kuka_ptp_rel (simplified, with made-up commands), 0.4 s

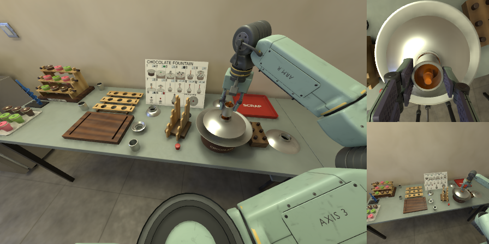R joints 73 108 -66 105 -73 103 -123, 671 -132 233, 12 -5 -99, -32 -95 0, 43. Torso joints 618. Base. Camera 237 10 550, 70 9 -71, 12 -99 0

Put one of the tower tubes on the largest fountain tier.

PTP_REL {A1 0.51, A2 -1.47, A3 -1.41, A4 1.93, A5 -1.45, A6 -1.37, A7 0.56}
GRIP(35.4)
